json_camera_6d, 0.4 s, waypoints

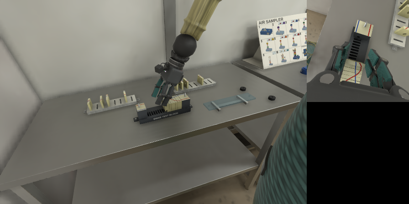R 28 -19 666, -38 82 42, -26 -53 81, 51. Base. Camera 457, -10 -82 -57
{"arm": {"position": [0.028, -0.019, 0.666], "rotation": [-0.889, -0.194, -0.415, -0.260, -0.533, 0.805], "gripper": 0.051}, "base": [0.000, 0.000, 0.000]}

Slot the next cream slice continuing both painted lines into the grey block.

{"arm": {"position": [0.029, -0.010, 0.673], "rotation": [-0.890, -0.188, -0.414, -0.263, -0.531, 0.806], "gripper": 0.041}, "base": [0.001, 0.000, 0.000]}
